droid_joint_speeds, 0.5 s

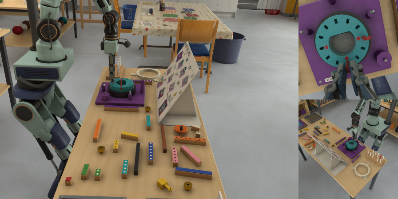R joints -19 10 -23 140 8 31 -9, 329 -11 116, 0 0 -100, 0 -100 0, 10. Torso joints 356. Base. Camera 488 -1375 686, 2 89 -46, 100 0 4

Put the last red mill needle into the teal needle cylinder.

[-0.22, -0.26, 0.17, -0.07, -0.22, 0.31, -0.08, 0.85, 0.000, 0.000, 0.000, 0.000]
